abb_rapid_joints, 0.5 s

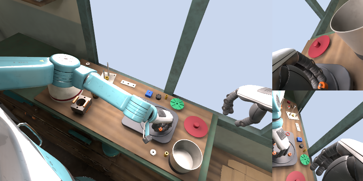R joints 116 64 -98 88 119 -68 -36, 525 -320 295, 0 0 -100, 55 84 0, 23, tips 15 28 124, 24 65 125, 6 66 125. L joints 73 -5 -90 78 30 -67 64, 491 -153 56, 5 -2 -100, -88 47 -5, 9, tips 15 -34 124, 24 -58 125, 6 -58 125. Torso joints 296. Base. Camera 165 -236 657, 53 37 -76, 63 -78 7
T_ROB_R: MoveAbsJ [116.4,64.4,-97.9,87.9,118.6,-68.2,-35.7], vmax, fine, tool0;
T_ROB_R: g_MoveTo 22.7;
T_ROB_R: Set_thumb [14.5,27.7,124.1];
T_ROB_R: Set_index [24.3,65.2,125.2];
T_ROB_R: Set_middle [6.4,65.7,125.1];
T_ROB_L: MoveAbsJ [73.0,-5.0,-89.8,78.1,30.0,-66.9,64.0], vmax, fine, tool0;
T_ROB_L: g_MoveTo 9.3;
T_ROB_L: Set_thumb [14.6,-33.9,123.7];
T_ROB_L: Set_index [24.3,-58.5,124.9];
T_ROB_L: Set_middle [6.2,-58.0,125.1];
Set_torso [296.2];
Set_base [0.0,0.0,0.0];

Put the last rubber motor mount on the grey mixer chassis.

T_ROB_R: MoveAbsJ [116.4,64.3,-97.9,87.9,118.7,-68.2,-35.7], vmax, fine, tool0;
T_ROB_R: Set_thumb [14.5,27.8,124.1];
T_ROB_R: Set_middle [6.5,66.2,125.3];
T_ROB_L: MoveAbsJ [72.2,-5.3,-90.1,77.2,28.9,-66.4,64.5], vmax, fine, tool0;
T_ROB_L: g_MoveTo 0.0;
T_ROB_L: Set_thumb [14.3,-36.7,123.1];
T_ROB_L: Set_index [23.4,-55.8,124.3];
T_ROB_L: Set_middle [6.2,-55.5,124.6];
